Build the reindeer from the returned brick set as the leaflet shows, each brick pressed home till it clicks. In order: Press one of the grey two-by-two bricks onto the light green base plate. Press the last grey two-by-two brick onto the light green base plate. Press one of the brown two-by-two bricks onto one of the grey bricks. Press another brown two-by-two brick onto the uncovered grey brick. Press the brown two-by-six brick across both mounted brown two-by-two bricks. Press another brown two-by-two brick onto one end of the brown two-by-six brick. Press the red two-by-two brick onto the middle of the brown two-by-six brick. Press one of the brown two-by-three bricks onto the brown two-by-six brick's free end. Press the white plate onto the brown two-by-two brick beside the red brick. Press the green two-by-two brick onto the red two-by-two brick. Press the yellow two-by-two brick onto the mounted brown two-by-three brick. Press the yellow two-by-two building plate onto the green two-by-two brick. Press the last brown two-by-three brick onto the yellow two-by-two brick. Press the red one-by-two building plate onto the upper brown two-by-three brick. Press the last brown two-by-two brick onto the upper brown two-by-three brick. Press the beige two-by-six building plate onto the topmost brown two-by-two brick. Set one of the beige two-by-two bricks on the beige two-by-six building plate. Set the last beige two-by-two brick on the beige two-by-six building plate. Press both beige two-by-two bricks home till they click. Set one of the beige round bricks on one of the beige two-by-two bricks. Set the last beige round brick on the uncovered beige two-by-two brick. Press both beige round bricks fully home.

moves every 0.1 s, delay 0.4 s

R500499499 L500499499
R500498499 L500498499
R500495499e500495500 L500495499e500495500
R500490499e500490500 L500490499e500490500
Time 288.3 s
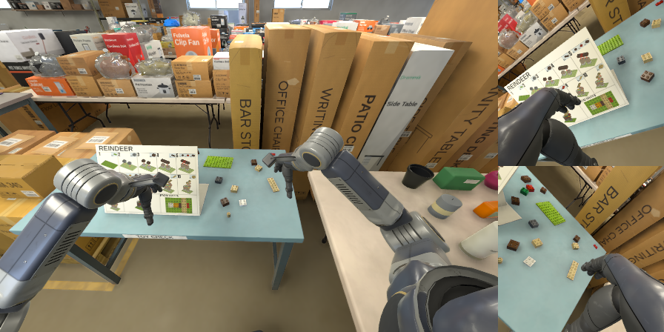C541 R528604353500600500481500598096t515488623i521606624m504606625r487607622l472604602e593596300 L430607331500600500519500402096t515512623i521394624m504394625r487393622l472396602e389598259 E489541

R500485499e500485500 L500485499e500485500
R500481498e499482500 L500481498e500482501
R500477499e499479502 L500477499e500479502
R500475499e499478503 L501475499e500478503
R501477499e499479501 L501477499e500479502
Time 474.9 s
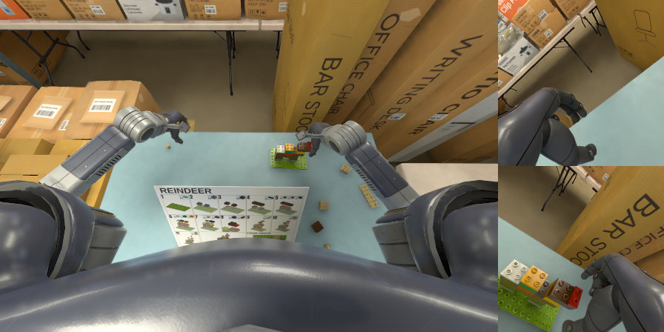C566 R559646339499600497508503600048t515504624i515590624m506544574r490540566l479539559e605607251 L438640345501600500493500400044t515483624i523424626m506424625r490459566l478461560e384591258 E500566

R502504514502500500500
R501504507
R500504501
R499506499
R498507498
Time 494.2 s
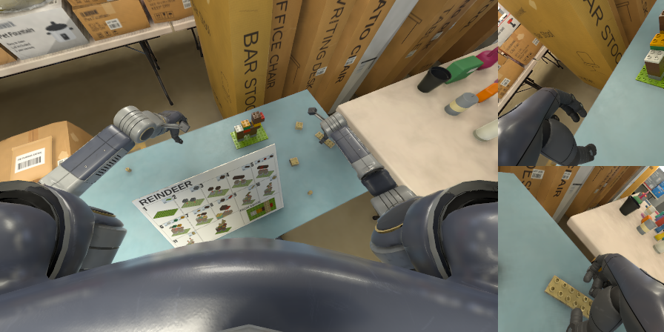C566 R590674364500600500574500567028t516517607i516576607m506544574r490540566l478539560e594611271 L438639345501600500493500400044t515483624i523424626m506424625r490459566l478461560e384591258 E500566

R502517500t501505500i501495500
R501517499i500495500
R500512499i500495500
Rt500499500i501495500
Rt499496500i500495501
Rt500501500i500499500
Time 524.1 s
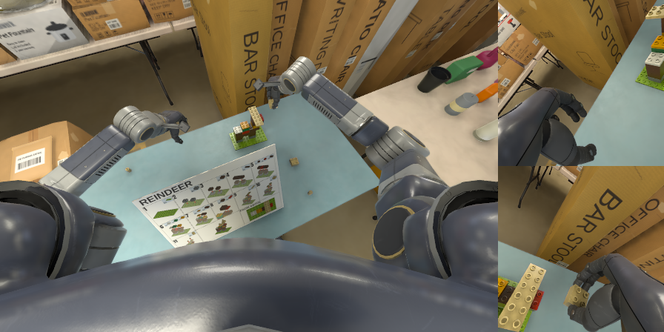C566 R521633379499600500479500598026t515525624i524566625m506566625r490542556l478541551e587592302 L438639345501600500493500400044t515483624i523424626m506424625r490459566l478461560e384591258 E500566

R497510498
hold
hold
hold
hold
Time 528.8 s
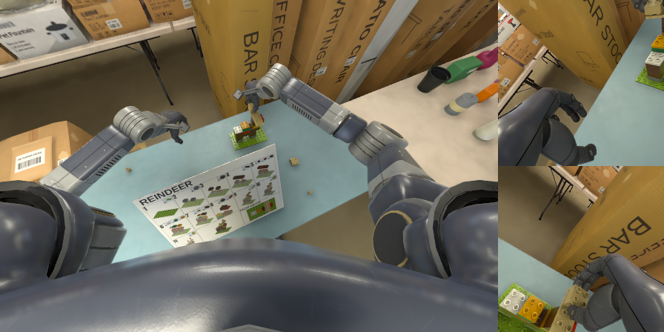C566 R504637378498600502464498593026t515525624i524566625m506566625r490542556l478541551e578593305 L438640345501600500493500400044t515483624i523424626m506424625r490459566l478461560e385591258 E500566

R500500499
R500501499
R501501499
R501502498
hold
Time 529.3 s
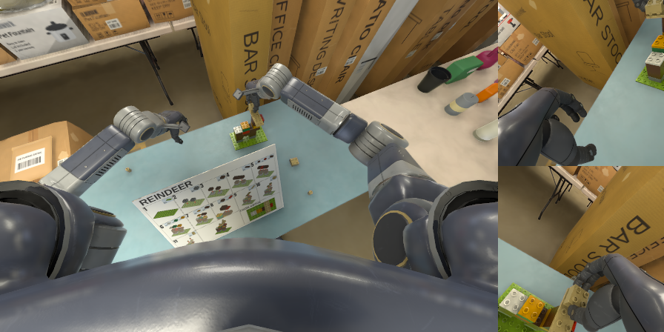C566 R504637377498600502465498594026t515525624i524566625m506566625r490542556l478541551e578593305 L438640345501600500493500400044t515483624i523424626m506424625r490459566l478461560e384591257 E500566

hold
Rt503525492i498486496m500488495
Rt501509498i499495499m500496499
Rt500499500i500501500m500501500
Rt500498500i500502500m500502500
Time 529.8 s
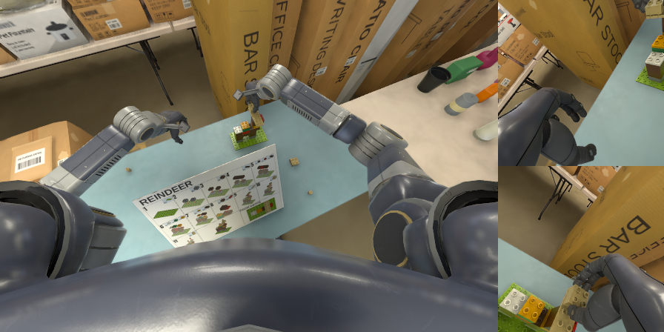C566 R504638377498600502465497594026t516525624i524566626m506566625r490543556l478542551e578594305 L438640345501600500493500400044t515483624i523424626m506424625r490459566l478461560e384591258 E500566

Rt500497500i500503500m500503500
Rt500496500i500504500m500504500
Rt500490500i500511500m500511500r500498504l501498502
Rt500487500i500515500m500515500l500499503
Rr500498507l501498506
Rl500499503
Rr500500504l501498503
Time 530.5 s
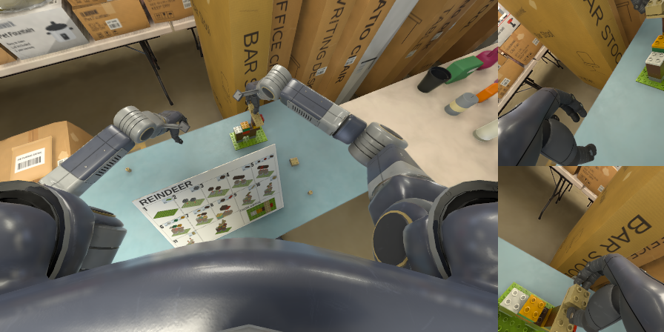C566 R504638377498600502465498594033t515521624i524570626m506570626r490543556l478542551e578594305 L438640345501600500493500400044t515483624i523424626m506424625r490459566l478461560e385591258 E500566

Rr500500502l501499503
Rr500500502
Rt500501500r500500502
Rl500501501
hold
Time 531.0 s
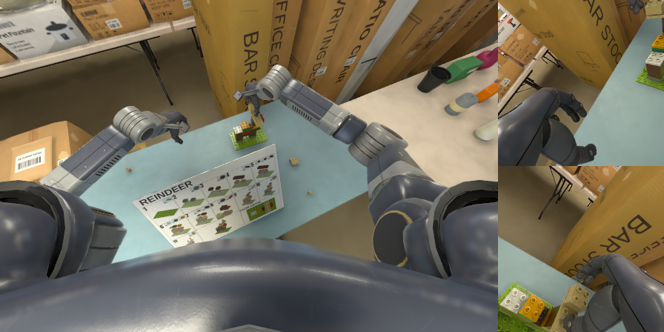C566 R504638377498600502465498594061t515509624i524584626m506584626r490540563l479539557e578594305 L438640345501600500493500400044t515483624i523424626m506424625r490459566l478461560e384591258 E500566

R501498499
R501491499e502493504
R502482498
R506473494
R512469488500501500500
R523475478
R532485470500501500500e530503480
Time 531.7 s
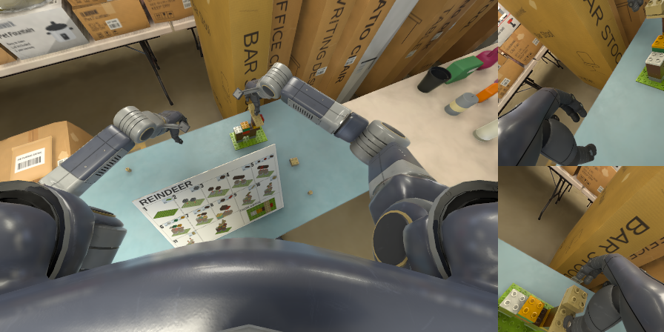C566 R504635377498600502465498594061t515509624i524584626m506584626r490540566l479539560e579592305 L438640345501600500493500400044t515483624i523424626m506424625r490459566l478461560e385591257 E500566

R536493466
R537497465499501499500
R536500465499502499500
R536503465e526510462
R536506465e525509458
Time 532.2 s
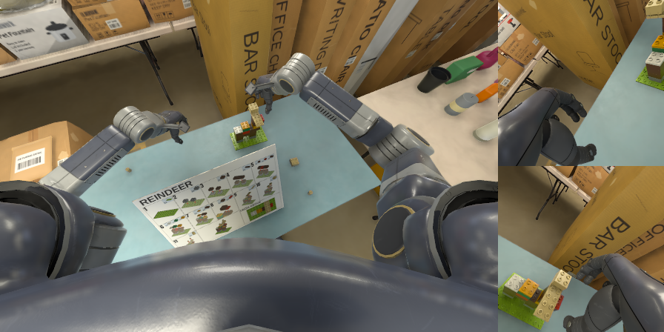C566 R515623367498600503467497594061t515509624i524585626m506584626r490540566l479539560e589591301 L438640345501600500493500400044t515483624i523424626m506424625r490459566l478461560e385591257 E500566

R535508465499501500500
R534513467
R531521471499501499500
R523532478499501499500e504510456
R515541485499501499500e498509464
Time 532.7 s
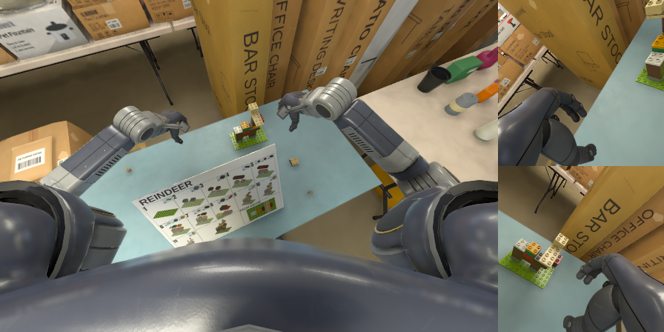C566 R535624348499600502469497595061t515509624i524585626m506584626r490540566l479539560e604597280 L438639345501600500493500400044t515483624i523424626m506424625r490459566l478461560e384591258 E500566

R509546491499501500500e493510471
R506548494499501500500e492510479
R504545496e492509485
R502540497500501500500e491509490
R501536498500502500500e491508494
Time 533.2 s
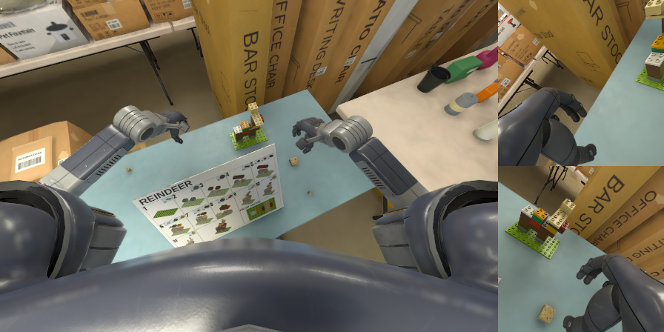C566 R548641336500600501471499596061t515509624i524585626m506584626r490540566l479539560e608604254 L437639345501600500493500400044t515483624i523424626m506424625r490459566l478461560e384592258 E500566

R501532499
R501518499
R501505499
hold
hold
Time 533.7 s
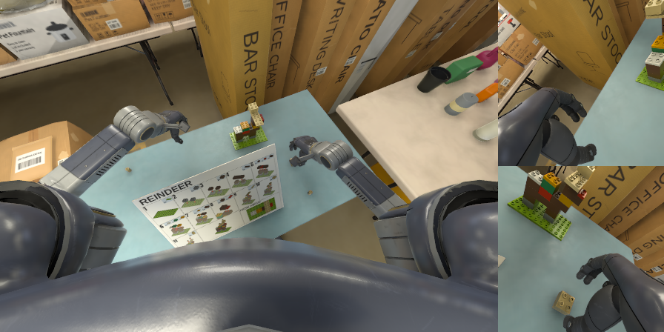C566 R550665335500600500473500596061t515509624i524585626m506584626r490540566l479539560e603609246 L438639345501600500493500400044t515483624i523424626m506424625r490459566l478461560e384591258 E500566

R500507499500500499500t500504500i500497500m501496500
R500515500t500505500i500496500m501495500
R500517500t500505500i500496500m500495500
R501514500t500504500i500495500m500494500
R500507499t500504500i500495500m500494500
Rt500504500i500495500m500494500
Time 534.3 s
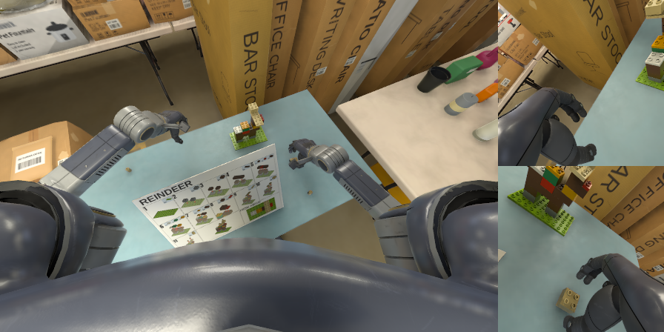C566 R550669335500600500473500596059t515510624i524584626m506584626r490540566l479539560e602610245 L438640345501600500493500400044t515483624i523424626m506424625r490459566l478461560e384591258 E500566

Rt499504500i500494500m500494500
Rt499504500i500494500m500494500
Rt500504500i500494500m500494500
Rt500504500i500494500m500494500
Rt500504500i500494500m500494500
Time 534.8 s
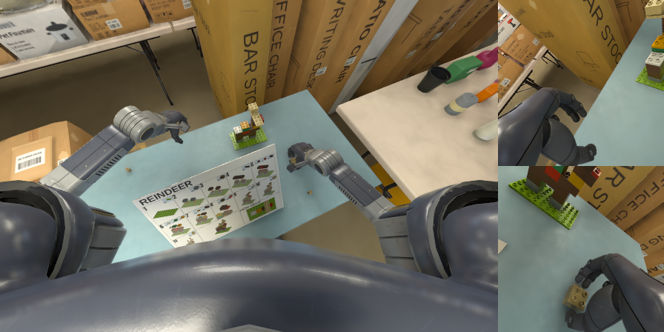C566 R550675335501600500473500596045t516516624i524577626m506575626r490540566l479539560e600611245 L438640345501600500493500400044t515483624i523424626m506424625r490459566l478461560e384591258 E500566

Rt500505500i500494500m500494500
Rt500499500i500494500m500499500
Rt500507499i499496499m500496498
Rt502520495i498492497m499491496r500500498l500500498
Rt503533489i498487495m499486493r500500497
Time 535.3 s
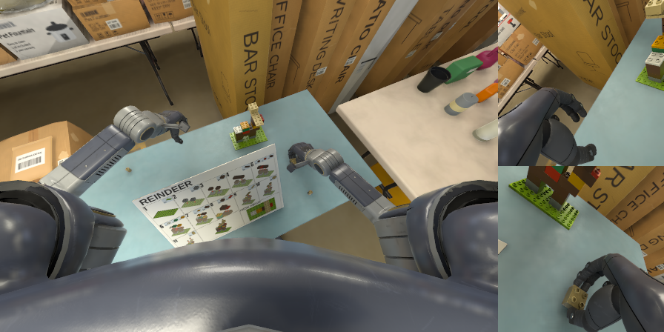C566 R550675335501600500473500596030t515522625i524567626m506566626r490540566l479539560e600611245 L438640345501600500493500400044t515483624i523424626m506424625r490459566l478461560e384591258 E500566

Rt504535488i498485495m499484493l501500497
Ri498483494m499483493r500500497
Rt503533488r500500497l501501498
Rl500500498
R500500499r500500497l500500498
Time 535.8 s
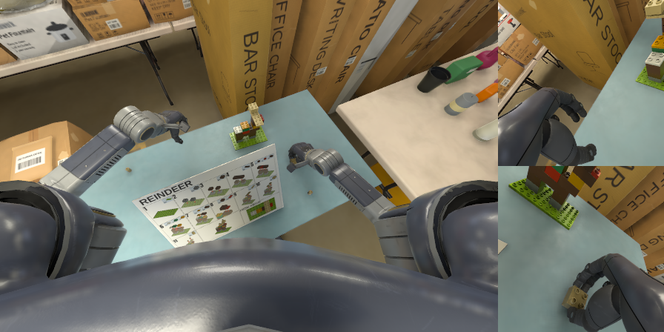C566 R550675335501600500473500596026t515523624i523565625m506564625r490541564l479539558e600611245 L438640345501600500493500400044t515483624i523424626m506424625r490459566l478461560e384591258 E500566

hold
Rr500501497l500500498
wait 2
R500491499r499501498l500501498
R500480499
R499469500500499500500
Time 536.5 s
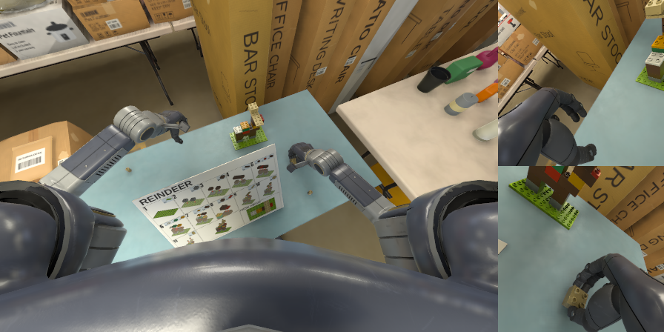C566 R550675335501600500473500596026t515524624i524564625m505564626r491541558l479540553e600611245 L438640345501600500493500400044t515483624i523424626m506424625r490459566l478461560e384591258 E500566

R497461501
R492456504500498500500r500501500l500501500
R487455508500498500500
R479460514500498500500
R471465519500498500500e493498546
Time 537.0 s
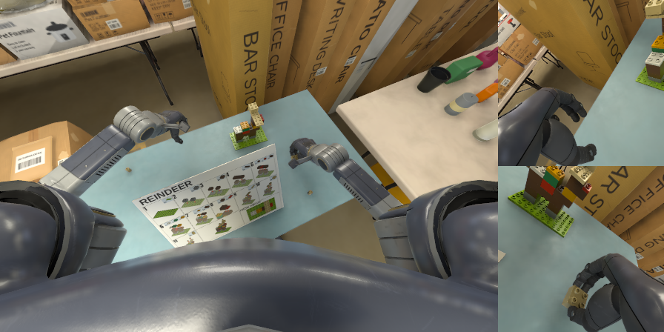C566 R550667335501600500473500596026t515524624i524564625m505564626r490542556l478541551e602610245 L438640345501600500493500400044t515483624i523424626m506424625r490459566l478461560e384591258 E500566

R467470522500497500500
R466473524
R464475524500498500500
R463477524500497500500e482484551
R463479524501497500500e480481548
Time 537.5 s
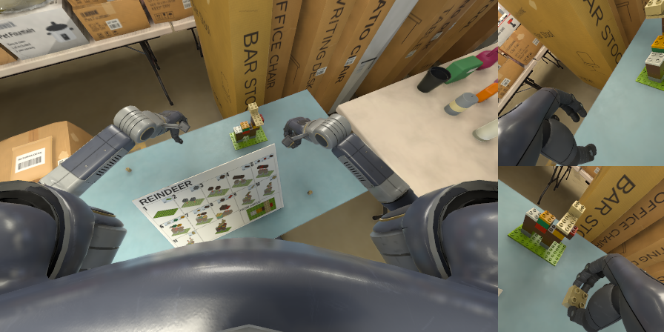C566 R538643343501600500468500595026t515524624i524564625m505564626r490543556l478542551e602608261 L438640345501600500493500400044t515483624i523424626m506424625r490459566l478461560e384591258 E500566

R463482524501498500500e476482542
R467494521501498500500e476488531
R475506516e481495518
R487514508
R497515502t502533488
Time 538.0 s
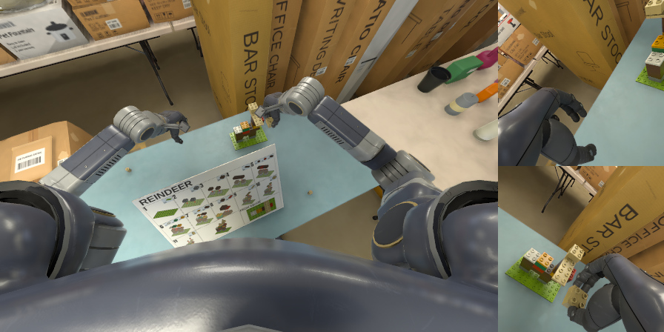C566 R518630357501600500464501593026t515524624i524564625m505564626r490543556l478542551e593600289 L438639345501600500493500400044t515483624i523424626m506424625r490459566l478461560e384591258 E500566

R501510499
hold
hold
R500499499500499500500
hold
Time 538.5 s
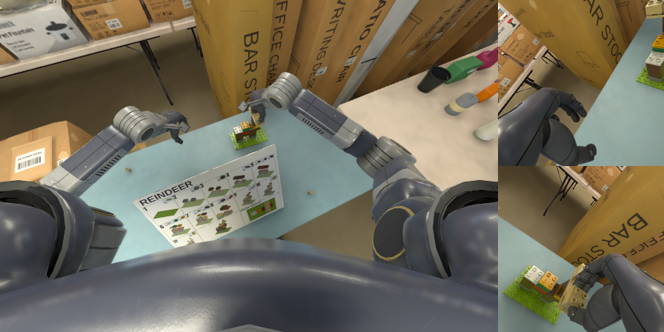C566 R509635363501600500463500593026t515524624i524564625m505564626r490543556l478542551e584598298 L438640345501600500493500400044t515483624i523424626m506424625r490459566l478461560e385591257 E500566

hold
R502502498502501501500
R503503497504502501500
R502504497
R501504498
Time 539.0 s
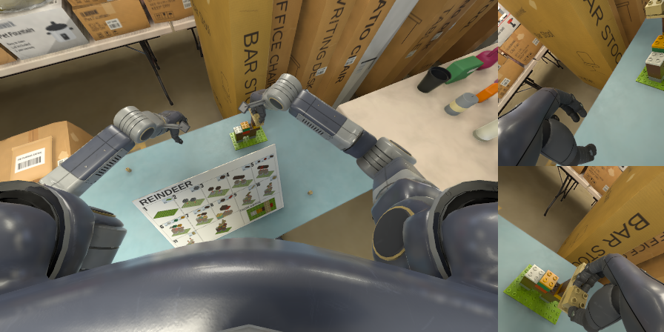C566 R509635363501600500462500593026t514524624i524564625m505564626r490543556l478542551e584599297 L438640345501600500493500400044t515483624i523424626m506424625r490459566l478461560e385591258 E500566

R501503499501500500500
R500502499
R500502499
hold
hold
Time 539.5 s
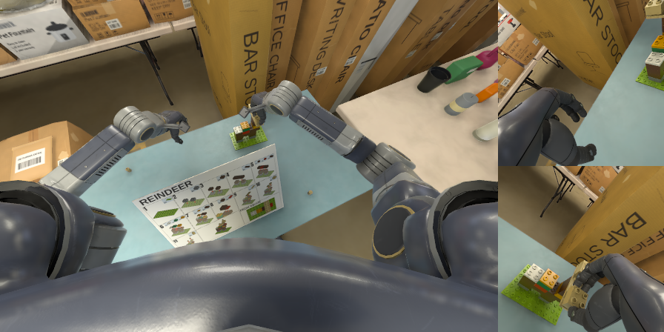C566 R509637363501600504464497593026t514524624i524564625m505564626r490543556l478542551e585601295 L438640345501600500493500400044t515483624i523424626m506424625r490459566l478461560e384591258 E500566

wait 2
Rt501517496i499491498m500491497
Rt500501500i500499500m500499500
Rt500499500i500502500m500501500
Rt500498500i500503500m500503500
Rt500497500i500504500m500504500
Rt500494500i500508500m500510500r500499502l500499501
R501500499t501491499i500511499m500512499r500499504l500500503
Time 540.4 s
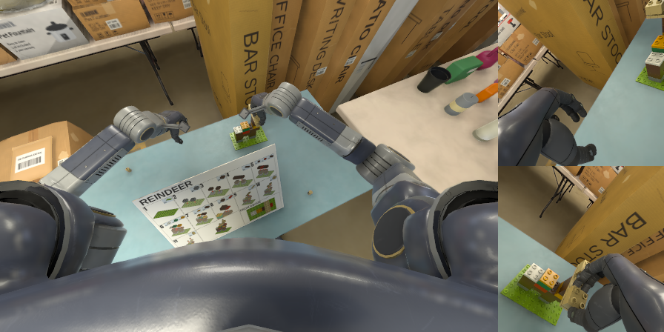C566 R509638363500600505464496593028t514522625i524565626m506565626r490543556l478542551e585602294 L438640345501600500493500400044t515483624i523424626m506424625r490459566l478461560e384591258 E500566

Rt501495500i500509500l501498505
Rt501499500i500505500m501505499r500499506l500499503
Rl501498504
Rr500499505l501499504
Rr500500502l501499503
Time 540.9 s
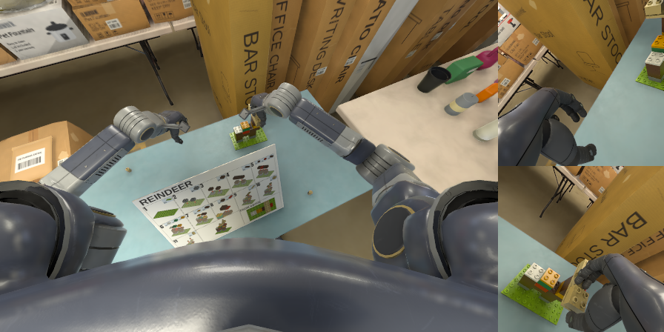C566 R509638363500600504464496593047t514514624i524576625m506576626r490542559l478541553e585602294 L438640345501600500493500400044t515483624i523424626m506424625r490459566l478461560e384591258 E500566

Rr500500502
hold
R500495499
R500487499m500501501
R500484503500501502500
R499487511499501504500m500499500
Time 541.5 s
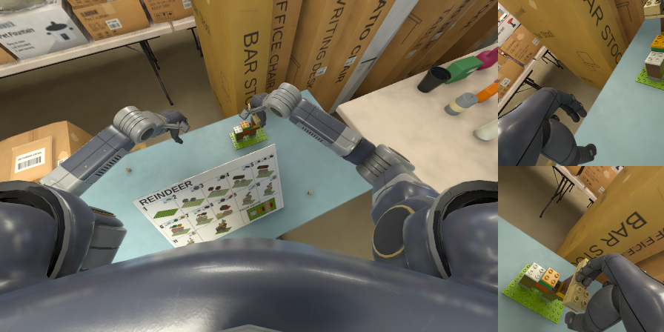C566 R509638363500600505464496593049t515515624i524579626m506579625r490540565l479539559e585602294 L438640345501600500493500400044t515483624i523424626m506424625r490459566l478461560e384591258 E500566

R498492516499501505500e497492510
R497499516500501505500
R498502511500501503500
R499504504
R501505500
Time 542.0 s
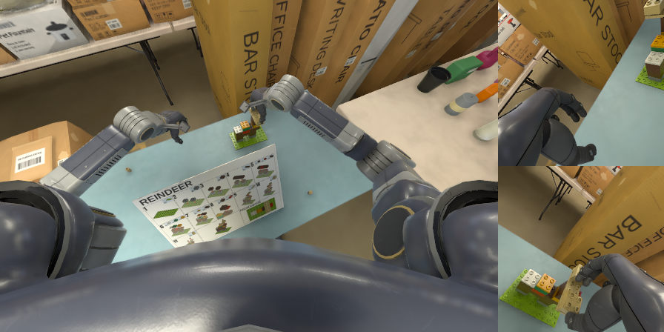C566 R509632365497600504465496593050t515515624i524579626m506579626r490540566l479539559e585600297 L438640345501600500493500400044t515483624i523424626m506424625r490459566l478461560e384591258 E500566

R501508497500500500500
R501509497499500500500
R500509497498500500500
R500510498498500499500m500501501
R499511498498500499500
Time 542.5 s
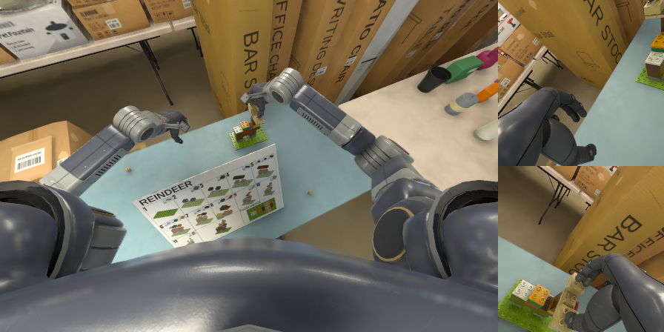C566 R508633370493600503466495594049t515515624i524579626m506578625r490540566l479539559e583599298 L438639345501600500493500400044t515483624i523424626m506424625r490459566l478461560e384591258 E500566

R499513497497500499500
R499514496
R499515495t501498501
R500515495497500499500
R500512496498500499500t502497501
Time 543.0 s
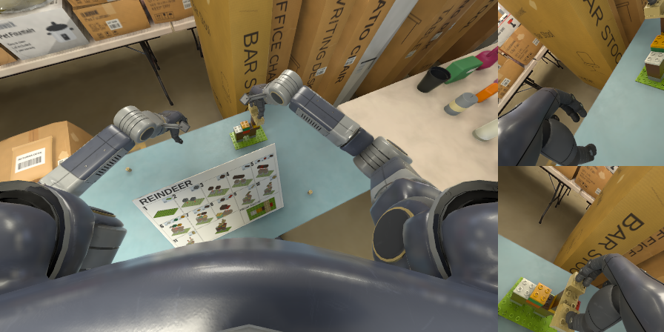C566 R507635371493600502466495594048t514516624i524579626m506579625r490540566l479539559e583599299 L438639345501600500493500400044t515483624i523424626m506424625r490459566l478461560e384591258 E500566

R500507497500500500500
R501503497500500501500t502496500m500500502
R501500498501500501500
R500498498t502496500
Rt502496500
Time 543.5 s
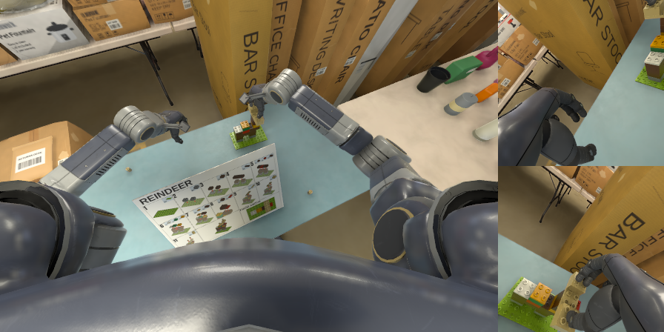C566 R507635371494600502466496594047t514517624i524579625m506579625r490540566l479539559e582599300 L438639346501600500493500400044t515483624i523424626m506424625r490459566l478461560e384591259 E500566

hold
hold
Rt501498500m500501500
Rt501499500
R501497499500500499500t501493500i500506500m500508500 L496500498500501500500
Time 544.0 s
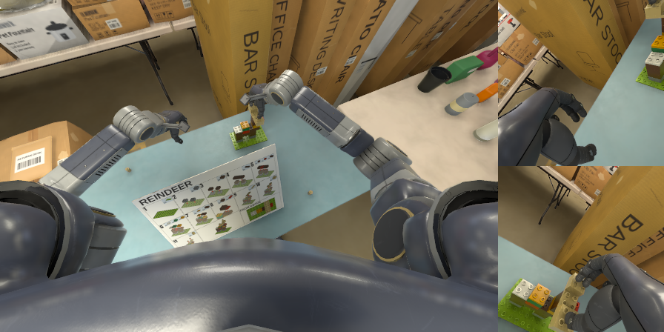C566 R507634370493600503466495594049t515515624i524579626m506578626r490540566l479539559e583600298 L438639345501600500493500400044t515483624i523424626m506424625r490459566l478461560e384591258 E500566

R501492499499500498500t501492500m500510499e500491508 L488500495500504500500
R500490499498500497500t500492500m500506499 L478500492500507500500
R499492499498500495500t499499500m500501499 L469501489500510500500
R500494499499500496500t499502500m500498500 L461502487500512500500
Rt499503500 L455503485500513500500
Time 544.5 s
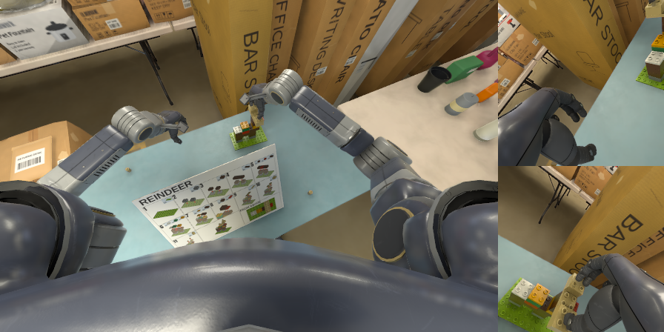C566 R507634370494600503466495594057t516511624i524582626m506582626r490540566l479539559e583599298 L436639345501600500492500400044t515483624i523424626m506424625r490459566l478461560e384591257 E500566

R501499499 L453504485500514500500
R501500499500500500500 L454505485500515500500
L455507485500515500500
L455509485500515500500
L455511485500515500500
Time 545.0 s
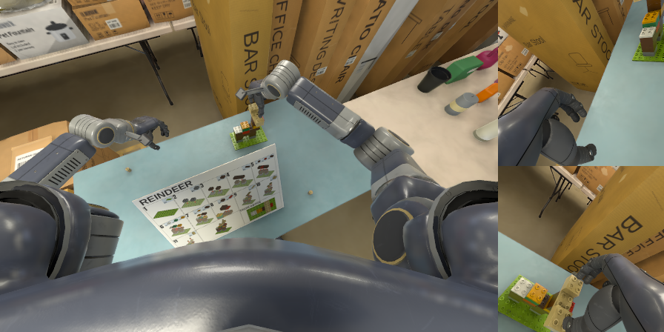C566 R507630370499600500466499594062t516508624i524585626m506585625r490540566l479539559e582595302 L416641338501600500471500404044t515483624i523424626m506424625r490459566l478461560e378579243 E500566

L455513485500515501500e504510502
L457517486501515501500e502508509
L460521487501515501500
L467527489500515501500
L477533492500514501500
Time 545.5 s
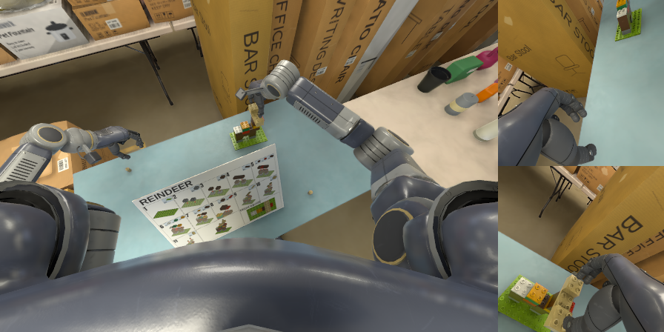C566 R507631370499600500466500594061t515508624i524585626m506584625r490540566l479539559e582595302 L389646330501600500446500416044t515483624i523424626m506424625r490459566l478461560e379579235 E500566

L486533495500511501500
R501499499 L494527496500508501500
L499517497500506501500
L500506499e500499509
L501500499
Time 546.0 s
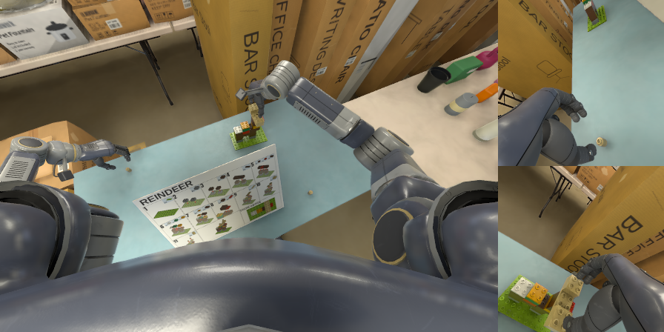C566 R508631370499600500466500594061t515508624i524585626m506584625r490540566l479539559e582595302 L372659325501600500427501432044t515483624i523424626m506424625r490459566l478461560e381586243 E500566

L501499499
hold
hold
hold
R502499499
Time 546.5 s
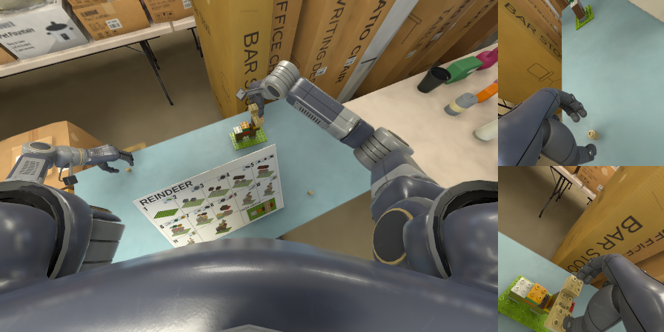C566 R507631370499600500466499594061t515508624i524585626m506584625r490540566l479539559e582595302 L370668324500600500421500439044t515483624i523424626m506424625r490459566l478461560e382588250 E500566

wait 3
R501500499 L500506499499500500500t500495500i500505500m500505500
L498514499
L499516499t500495500i500505500m500505500
L500513499t500496500i500506500m500505500
L501506499t500496500i500505500m500505500
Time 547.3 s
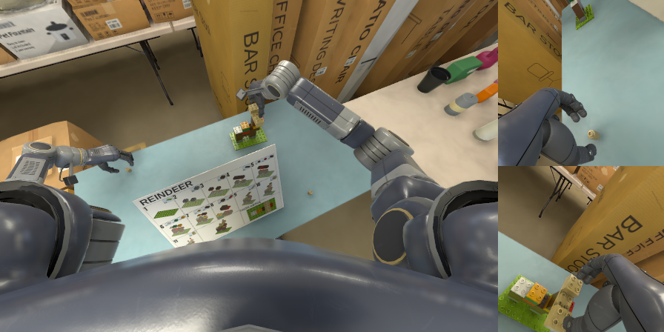C566 R508631370499600500466499594061t515508624i524585626m506584625r490540566l479539559e582595302 L370668324500600500421500439044t515483624i523424626m506424625r490459566l478461560e382588249 E500566

Lt500496500i500506500m500505500
L501499498t500495500i500506500m500505500
Lt500495500i500506500m500505500
Lt500495500i500506500m500505500
Lt499495500i500506500m500505500
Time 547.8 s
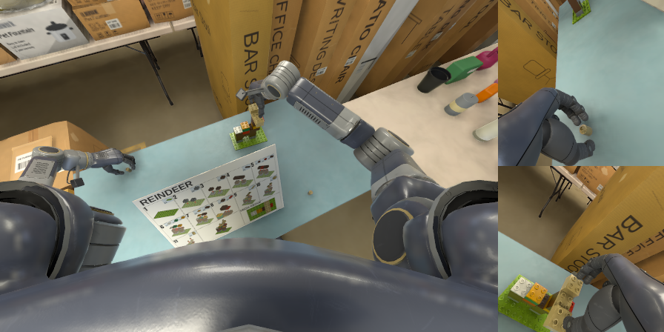C566 R508631370499600500466500594061t515508624i524585626m506584625r490540566l479539559e582595302 L369675324500600499421500439029t515476625i523432626m506432625r490459566l478461560e384591254 E500566

Lt499495500i500506500m500505500
Lt500495500i500506500m500505500
Lt500499500i500507500m500501500
Lt500495499i500503499m500502499
Lt501490497i499503498m500504498r500500498l501500498
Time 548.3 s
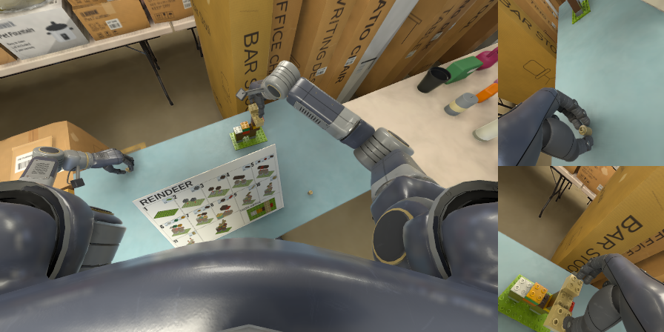C566 R508631370499600500466500594061t515508624i524585626m506584625r490540566l479539559e582595302 L369675324500600499421500439014t515469625i524441626m506440625r490459566l478461560e384591253 E500566

Lt501488496i498503497m500505497r500500497
Lt502490497m500504498l501500497
Lt501492498r500500497
R502499498 L501497499r500500497l501500497
R509497495 L501489499
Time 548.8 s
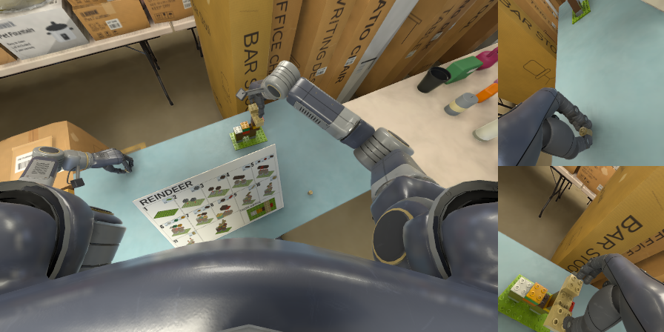C566 R508631370499600500466499594061t515508624i524585626m506584625r490540566l479539559e582595302 L369675324500600499421500439009t515468625i524446627m506442626r490459566l478461560e384591253 E500566

R517494492 L501479500r500500497l500499498
R527492487 L504467501500498500500l500500498e491486486
R536490483 L508459502500496500500e490482481
R543489480 L518457505500494500500r500499498l500499498e492483480
R546491478 L527460510500493500500e494485484
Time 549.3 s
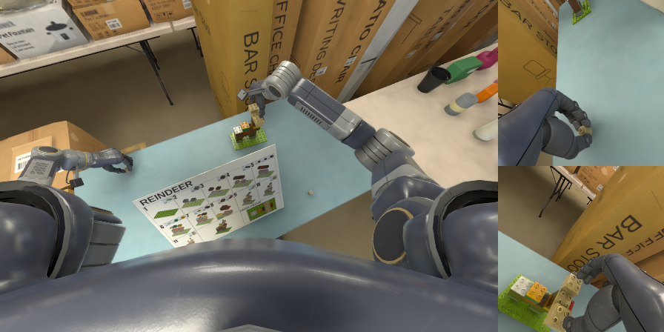C566 R509631369499600500466499594061t515508624i524585626m506584625r490540566l479539559e583596301 L369673324500600499421500439008t515466625i523444625m506442625r490460561l479461555e384591252 E500566

R547493478499500499500 L536467513500493500500e495487490
R546495478 L541474516500493499500r499499499l500499499e496489496
R547498479 L544479518500493499500e496491502
R546500479 L546483518500494500500e496491508
R542502480 L547485518501493500500e496490512
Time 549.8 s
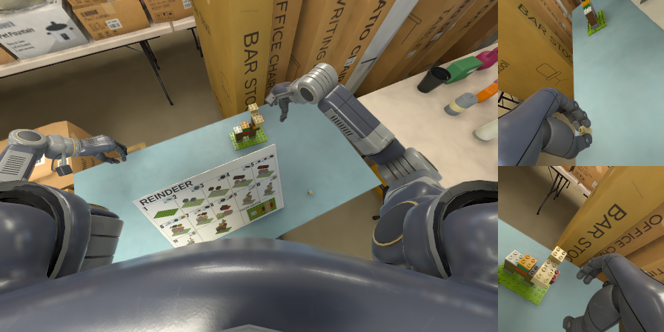C566 R529625361499600501466499594061t515508624i524585626m506584625r490540566l479539559e597598288 L376653327499600499426499432008t515466625i523444625m506442625r490459558l479460552e379582243 E500566

R537503483 L547486518501493500500
R528502487e507499476 L547487519500493500500
R518501491 L547488519500493499500
R509501495 L547489519501493499500
L547489518500493500500e501487534
